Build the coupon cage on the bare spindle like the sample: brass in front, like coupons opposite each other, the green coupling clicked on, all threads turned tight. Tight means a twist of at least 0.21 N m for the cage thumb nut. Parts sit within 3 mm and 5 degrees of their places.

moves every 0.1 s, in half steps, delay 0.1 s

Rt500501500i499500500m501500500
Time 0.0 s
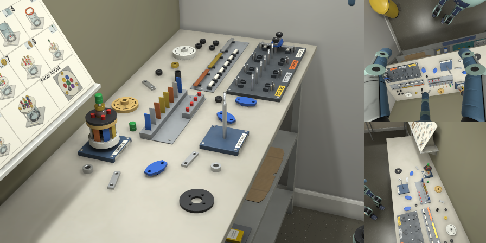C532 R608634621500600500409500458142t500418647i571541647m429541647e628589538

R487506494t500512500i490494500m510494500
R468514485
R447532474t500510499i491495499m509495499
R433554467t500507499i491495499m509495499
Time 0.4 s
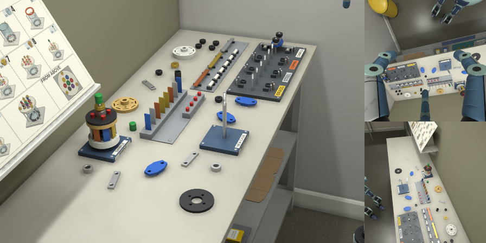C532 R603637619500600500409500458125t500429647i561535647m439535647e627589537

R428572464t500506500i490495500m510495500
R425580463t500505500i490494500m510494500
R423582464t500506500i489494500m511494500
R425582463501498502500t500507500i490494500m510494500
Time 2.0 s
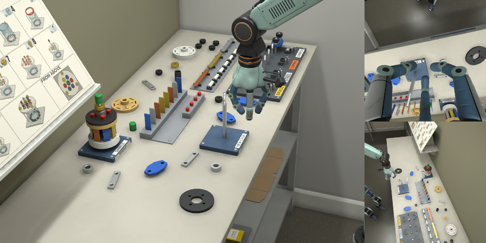C532 R538709588501600500410500456020t500476643i513508642m487508642e600599547

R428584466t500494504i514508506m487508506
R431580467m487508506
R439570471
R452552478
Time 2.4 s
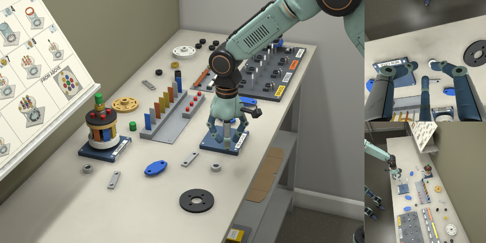C532 R523727580501600499410500456036t500473646i522513646m478513646e585609550

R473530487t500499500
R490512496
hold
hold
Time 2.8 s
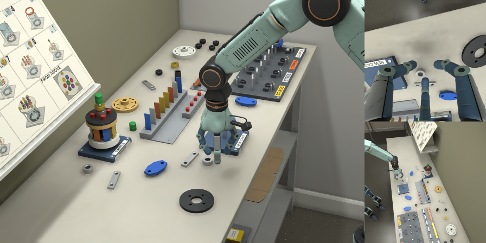C532 R518733578500600500410500456042t500471647i525514647m475515647e578615550

hold
hold
R493482509500514500500
R481468523500530500500
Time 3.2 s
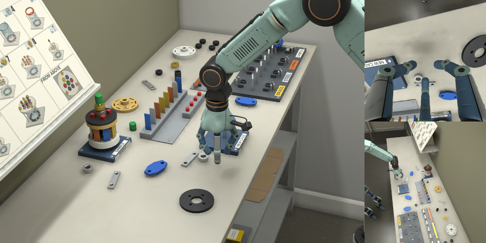C532 R518732578500600499410500457042t500471647i525514647m475515647e578615550

R466476544500542500500
R457496558502550499500
R462518552502546499500
R479528534501534502500
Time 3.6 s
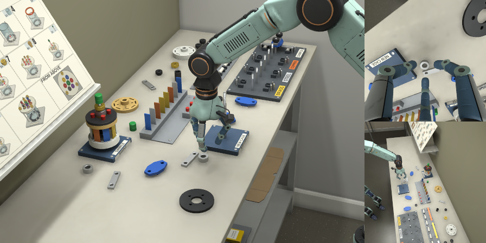C532 R510729588500600500401500488042t500471647i525514647m475515647e576619553

R493520516501518502500
hold
hold
R500500500500500500500
hold
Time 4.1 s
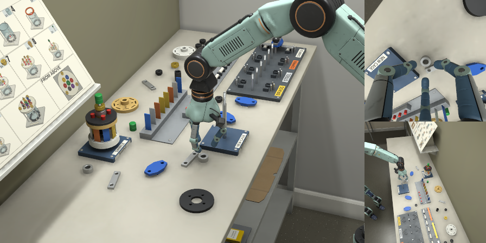C532 R509732591500600500400500500042t500471647i525514647m475515647e573623556

R500502500
R500512500
R500526500
R498538501
R500542500
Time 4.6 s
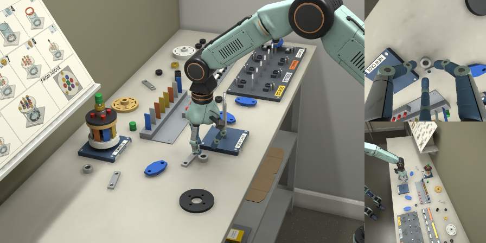C532 R509735591500600500400500500042t500471647i525514647m475515647e572625556

R500534500
R500524500t500505500i495498500m505497500
R500514500
Rt500505500i495497500
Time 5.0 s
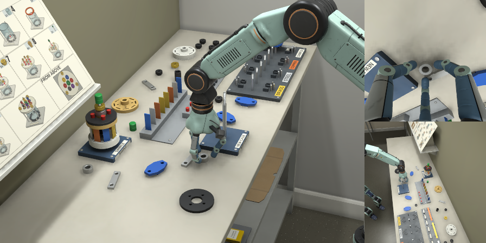C532 R508742592499600501400499500040t500472647i525514647m476514646e570628558

Rt500505500i496497500m503498501
R499508498t500505500i496497500m503499501
Rt500505500i499500500m498503501
Rt500503499i496498498m501501500
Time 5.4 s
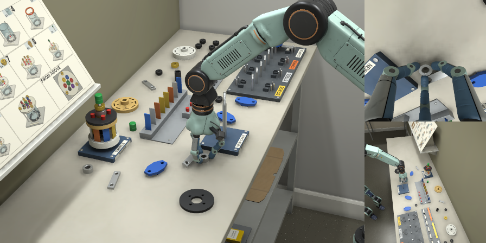C532 R508743591499600501400499500027t500479647i520511647m482509646e570629558

Rt500506497i490495496m507498498
Rt500509495i486491493m512494495
Rt500510495i485491493m513494495
hold
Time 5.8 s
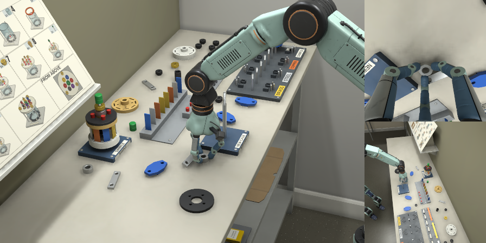C532 R508743591499600501400499500025t500480646i519511647m483508645e570629558

Ri486492493m512495495
R500498500
R501478502
R502452506
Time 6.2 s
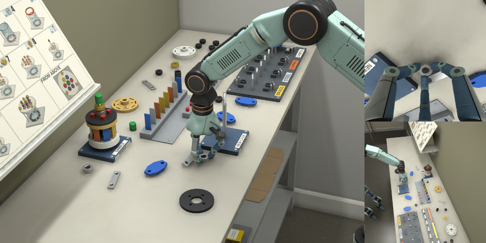C532 R508743591500600500400500500024t500480646i519511646m483508645e570629558

R510420515
R518402523
R522390532
R524390538
